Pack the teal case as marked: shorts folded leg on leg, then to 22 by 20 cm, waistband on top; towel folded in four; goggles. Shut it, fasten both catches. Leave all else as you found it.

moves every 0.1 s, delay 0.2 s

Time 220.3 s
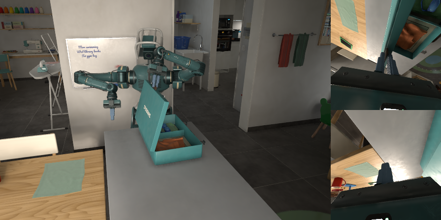C521 R411655609504585447600500509000e344599675 L485596596483588456592531526009e559578644

L523509506499500507500
L521509506499500506500
L519509506499500505500
L517509505498500505500
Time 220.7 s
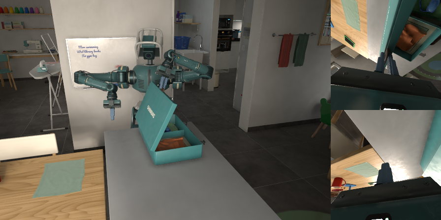C521 R411655609504585447600500509000e344599675 L494599598476585454588539525009e569584648

L516509504499500504500e521510515
L515509504499500504500
L513508503499500504500
L508505502
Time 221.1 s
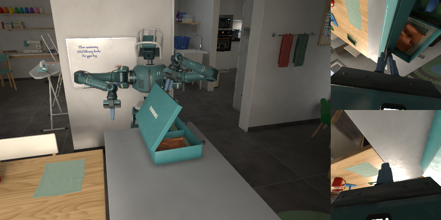C521 R411655609504585447600500509000e344599675 L502603600470582452585546524009e579589654

L502501501500500501500
L499500500
hold
hold
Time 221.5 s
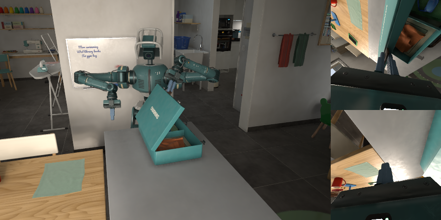C521 R411655609504585447600500509000e344599675 L504605601467581451584549524009e584592658

hold
L505504501499500502500
L511509501499500504505
L515512502498500506500
L515513502498500506505
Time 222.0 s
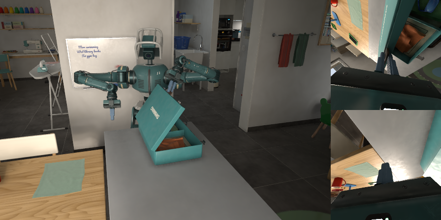C521 R411655609504585447600500509000e344599675 L506606601466580450583550524009e585593659

L515515503498500506500
L515516503498500507505
L517518504498500507500
L518519505498500507500
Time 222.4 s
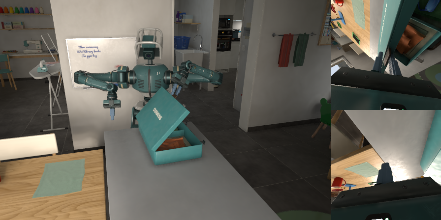C521 R411655609504585447600500509000e344599675 L513613603458574448577559522023e594601670

L518521506498500508500
L518524506498500508505
L518526505498500507500
L518527505498500507500
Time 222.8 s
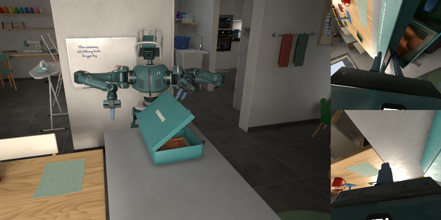C521 R411655609504585447600500509000e344599675 L521622605450567446570568520028e601606684

L517528505498500507500
L516529505498500507500
L514529504498500507500
L512529503498500507500
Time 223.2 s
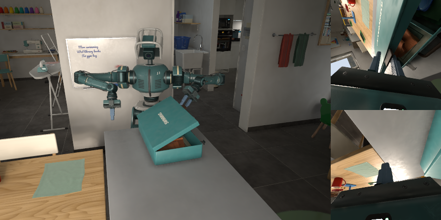C521 R411655609504585447600500509000e344599675 L528634607443560444563576518028e604607698

L510528503498500507500
L509526503498500506500
L507524502498501506500
L506523502499500505500
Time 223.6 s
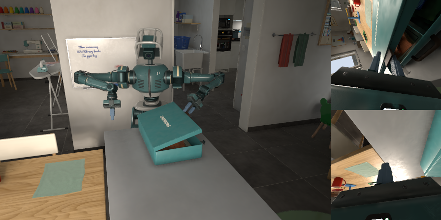C521 R411655609504585447600500509000e344599675 L532644608438553442555582516028e605607704

L505522501499500505500
L504520501498500505500
L503518501498500505500
L502516501498500504500
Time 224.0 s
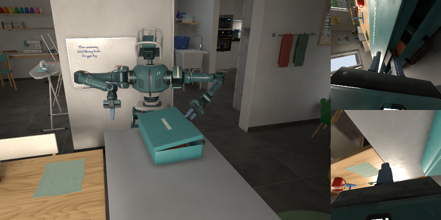C521 R411655609504585447600500509000e344599675 L534654609434547441548586514028e605607705

L501510501
hold
hold
hold
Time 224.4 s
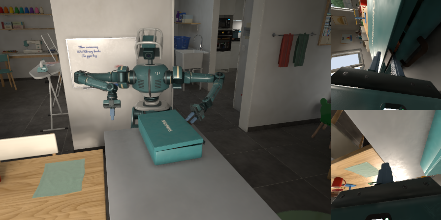C521 R411655609504585447600500509000e344599675 L535659609432542440544589512028e605608704

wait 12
Le500500500
Le500500500
Le500500500
Le500500500
L500500500e500500500
L500501500500500501500e499501500
L500502500e500501499
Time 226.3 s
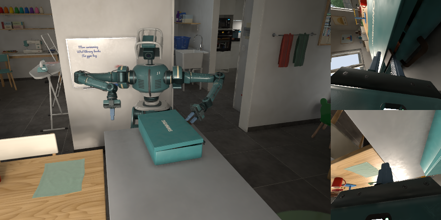C521 R411655609504585447600500509000e344599675 L535659609432543440545589512029e605608704

L500504500500500501500e500501499
L500505500499500502500e500501498
L500507500499501502500
L500507500499501502500e499502497
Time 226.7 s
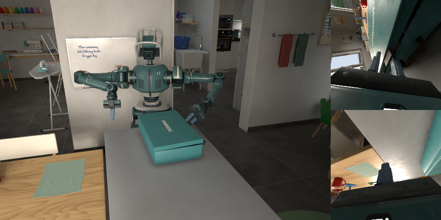C521 R411655609504585447600500509000e344599675 L535660609432542440544589513029e605609704

Re500501499 L501507500500500502500e500511502
Re500500499 L501507501500499503500e500516506
Re500499499 L501506501e499519508
Re500499499 L501506501498500503500e499523510
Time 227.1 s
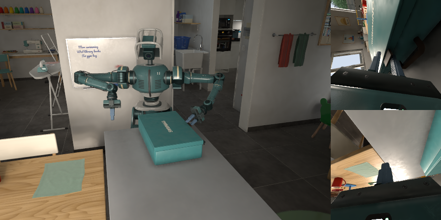C521 R411655609504585447600500509000e344599675 L536663609430540441541590512028e604610703

Re500499499 Le499524511
Re500500499 Le499523512
hold
hold
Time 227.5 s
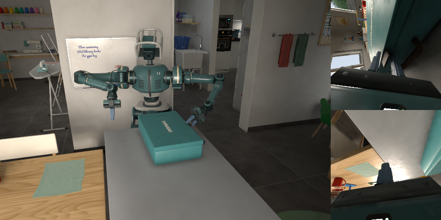C521 R411655609504585447600500509000e344598675 L535664609429539441540591512029e604612702

hold
hold
hold
hold
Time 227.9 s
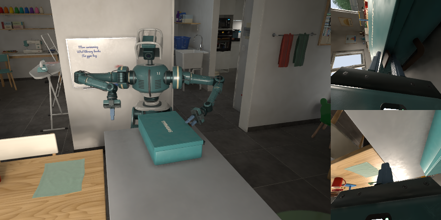C521 R411655609504585447600500509000e344599675 L535664609428536441538592510029e604616704

R501500499 L503504501
R504500496500499499500 L507502502502499500500
R508501492 L511500503503498500500
R510501490500499498500 L511498504503499501500
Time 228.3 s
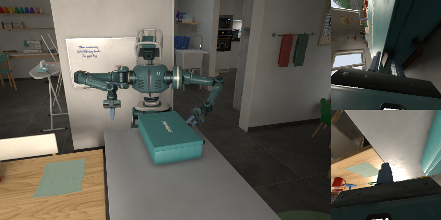C521 R411655609504585447600500509000e344599675 L535664609429536440538592510029e604617706

R511501490500499498500 L510497504504499502500
R512501488500498498500 L512495504505498502500
R516501484500498497500 L514495504506497503500
R519502481501498497500 L516497504507497504500
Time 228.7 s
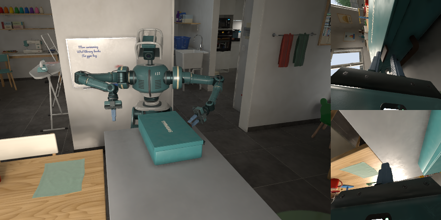C521 R414656605507585447599498510000e347598671 L540663611429537440536592515028e604615709

R520502481501497497500 L516499503508497505500e498509510
R519503481501497497500 L515501500509496506500e498510507
R519503481500498496500 L515502498509496506500e499506503
R519503481500498496500 L515503496510496506495e500502499
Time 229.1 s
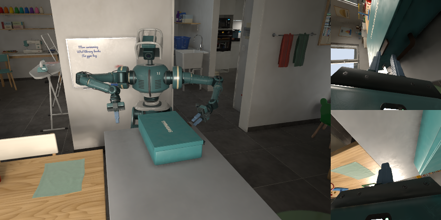C521 R423657596513585449599493514000e353598662 L547662612430540441529592528028e604619715

R519502481501497497500 L516503493511495506500e500502494
R519502481501497497500 L516505490511495507500e501498490
R520503480501498497500 L516506488511495507500e501495485
R518504482501498497500 L514506487511496507500e501493483
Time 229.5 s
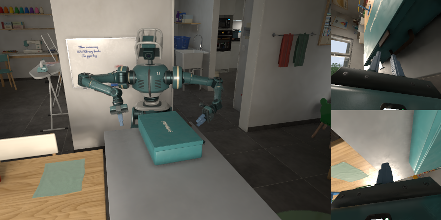C521 R430658589519585450598489517000e358599657 L553663611430542442519589541028e604620714

R516503484500498497500 L513505488510496506500e501491482
R514502486500499497500 L512505489509496505493e500498486
R515502485500499497500 L511505488510495506500
R517503483501498497500 L510507485512494507494
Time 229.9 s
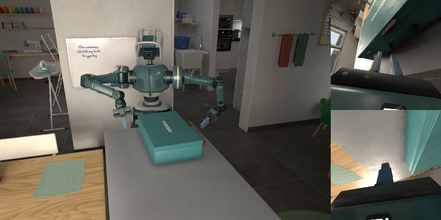C521 R438659582524584452597484520000e364600651 L559666606429544445507583556023e604617707

R519505482501498498500 L508508484513494508500
R519505482501498498500 L506507485513495508500
R518504482500498497500 L505507486513495508500
R517503482500499497500 L505508486513494508500
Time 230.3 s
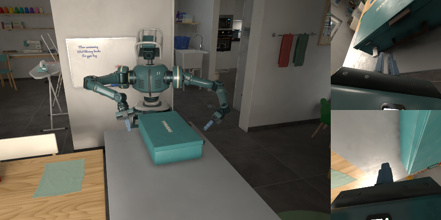C521 R445661575528584454596480522000e371602646 L563668600429546447495572569011e602625702

R517505483501499498500 L504509487513494508500
R517505484501498498500 L504509487513494507503
R516504485500498497500 L504508488513494507500
R515504486500499498500 L503508488512495507494
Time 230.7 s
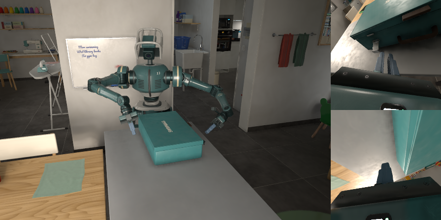C521 R452663567532584455594477524000e379605641 L565672594427547450481556580011e599632695

R514505486501499498500 L503509489511495507500
R513505487 L503509489511495507488
R512505488500500498500 L503508490511495507500
R511503489500499499500 L502508490510496506500
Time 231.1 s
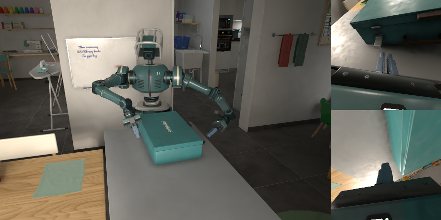C521 R459665561536583457593473526000e388608638 L567676589426548453469538587006e596636688

R510504490500499499500 L502509491510496505500
R510504491 L502508491509496505500
R509504491500500499500 L502508492509496505500
R508503492501500499500 L502508492508496505500
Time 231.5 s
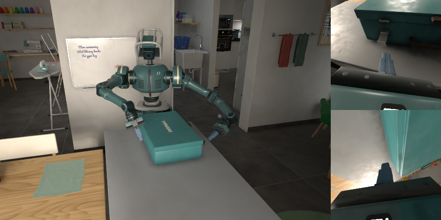C521 R463667556538583458592471526000e395611636 L568679585424548456461521590000e592639681

R508504493501500499500 L502507492508496505500
R508504493 L502507493508496505500
R505503494500500499500 L501505495506497503500
R502501497 L500503498
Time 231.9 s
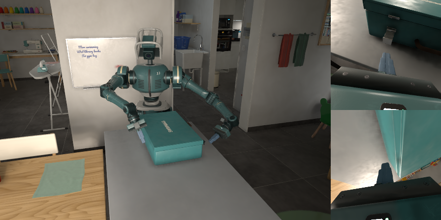C521 R467669553539583459592470526000e401613635 L569683582423548457455507589000e588641675

hold
hold
hold
R500500500
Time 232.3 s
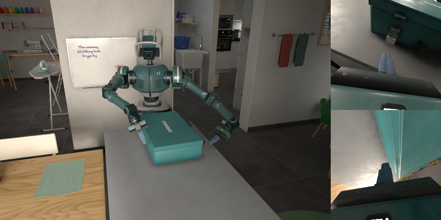C521 R468670552540582459591469526000e404614634 L569684580423548458452501588000e586641672

L500500499
R503500500 L498502498500501500500
R505500500 L494504497
R506501500 L492505497500501501500
R505501500 L492505497500502500500
R505501500 L493504497
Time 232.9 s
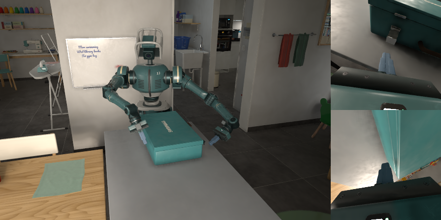C521 R469670552540582459591469526000e405614634 L568685580423548458453501588000e585641671

R505501500 L491504497500501500500
R505501500 L490504496
R504500500 L490503496500501500500
L489501496
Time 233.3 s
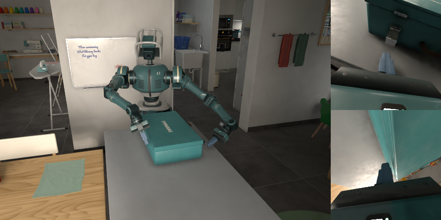C521 R472670552540582459591469526000e407614634 L565687578422548460455501589000e583642669

L487500496
R500500500 L486500496
L488499497
L494495498
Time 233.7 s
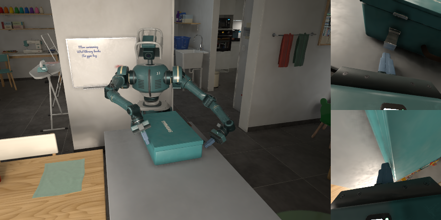C521 R473670552540582459591469526000e407614634 L560687577421548461456501590000e582643668

L500489500
L504486501499500501500e507493503
L503485501499500503500
L503486501499500503500
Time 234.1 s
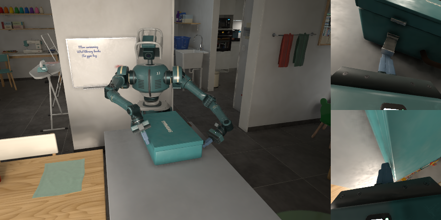C521 R473670551540582459591469526000e408614634 L557685576421548461455501590000e583643669

L502486500498500503500
L500486500498500504500
L498487500498500504500
L497488499498500504500
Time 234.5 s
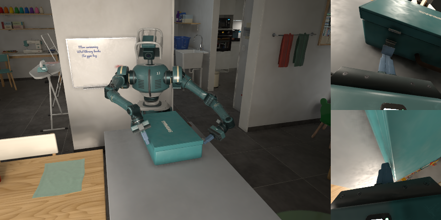C521 R473670552540582459591469526000e407614634 L558679576419543460456501590000e585641670

L496490498498500503500
L495491498499500503500
L495492498499500503500
L494493498498500504500
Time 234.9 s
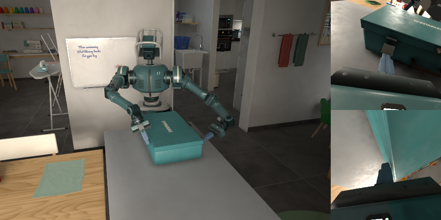C521 R473670552540582459591469526000e407614634 L557674576417538459455501590000e585641670

L494494499
hold
L499498500500500501500
hold
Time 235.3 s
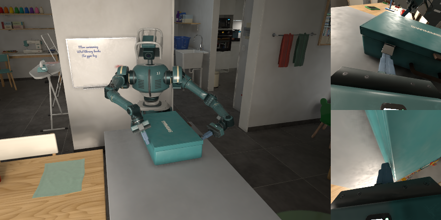C521 R473670552540582459591469526000e407614634 L554671575416534458455501590000e585642671

hold
L499500499
L497499499499500501500
R501500500 L495498498499500502500
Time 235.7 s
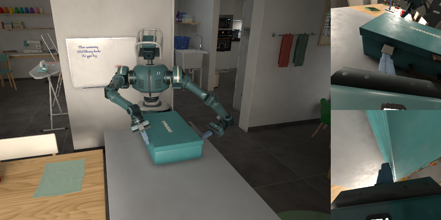C521 R473670552540582459591469526000e407614634 L554671575416533458455500590000e585642670

L493498498499500502500
R502500501 L491498498499500502500
L490499498499500502500
R502500501 L491500497
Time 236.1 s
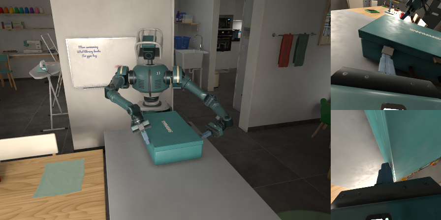C521 R473670552540582459591469526000e408614634 L552670574415530457455500590000e584643670

L491500497
R503500501 L490500497
L489500498499501501500
R506500502500499499500
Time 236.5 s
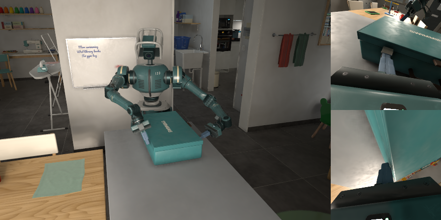C521 R472670551539583459592470526000e408614634 L550670573415529457455500589000e584643670

hold
hold
R507500502 L490501498
R508500502 L489501498
R510500503 L486501497
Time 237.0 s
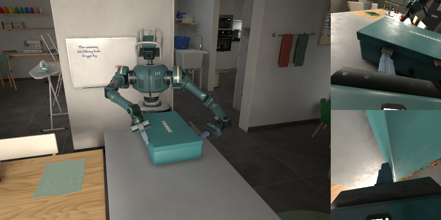C521 R472670551538583459592470526000e408614634 L550670573415528456455501589000e583644670

R512500504 L484501497
R514500504 L482501497
R516500505 L481501497
hold
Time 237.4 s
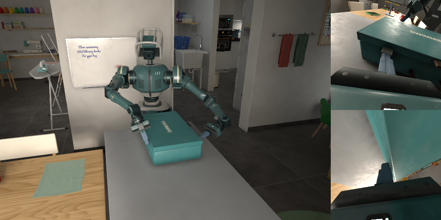C521 R472670551537583458592471525000e408614634 L549670573415528456454501589000e583644670

hold
hold
R513500504 L486501499
R508500502 L491501500
R501500501 L499501503
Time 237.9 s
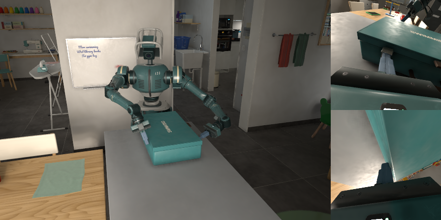C521 R472670551536583458593472525000e408613634 L549670573415529455454501589000e583644670

R494500499 L508501505
R488499498 L517502507501501499500
R487498498 L522501506
R491499500 L518501505
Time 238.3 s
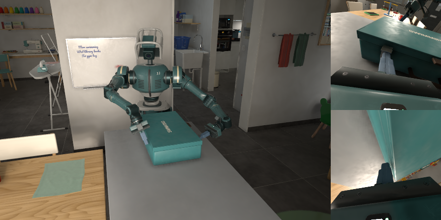C521 R469670551539582459591469527000e405614634 L552670574414528457455500589000e583644670

R495499501 L513501504501500499500
hold
L502501501
hold
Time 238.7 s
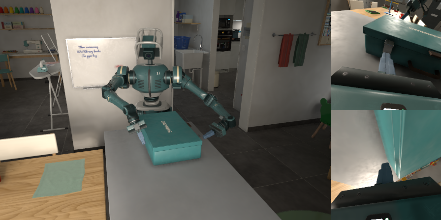C521 R467669551540582459591469527000e403614634 L558670576415530457455500589000e584643671

hold
R497499508501500500500 L502501510500500499500e509497511
R493499516 L504503520e516496522
R490499521501499501500 L506504527501500498500e518496528
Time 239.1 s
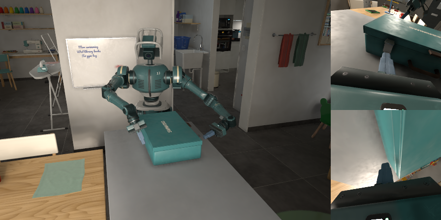C521 R467669551540582459591469527000e403614634 L558671576415530457455500589000e584642671

R490499522502499501500 L504505528501500498500
R490499525 L502505531501500497500
R490500531503499500500 L499505534501500497500
R489501536503499501500e470490511 L497505538502501497500
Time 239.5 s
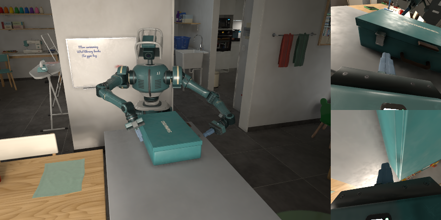C521 R463669560539583461591469527000e393612636 L560673588416533458455501589000e591641681

R488500539503499501500e470489512 L495507542502501497500
R487501544503499501500e470491514 L493507545502501497500e516474536
R487501544503499501500e471494514 L492507545502502497500
R491501534e479496511 L493505534501502498500
